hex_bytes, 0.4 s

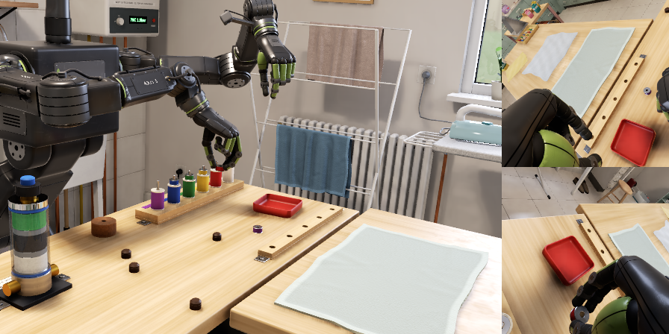R -51 359 1329, 0 100 0, 100 0 0, 13, tips 15 32 124, 24 59 126, 6 61 125, -10 43 56, -22 42 51. L 59 194 1419, 0 100 0, -50 0 87, 8, tips 15 -30 125, 16 -64 126, 6 -43 74, -10 -40 66, -21 -39 59. Base. Camera 476, 2 26 96, 100 -6 0

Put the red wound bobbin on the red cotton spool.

C017957BE8058016D9FEE8008008008008008008008008008008008008008008007FD803801800800800E95800800800800800800800800800800800800800800800800800800
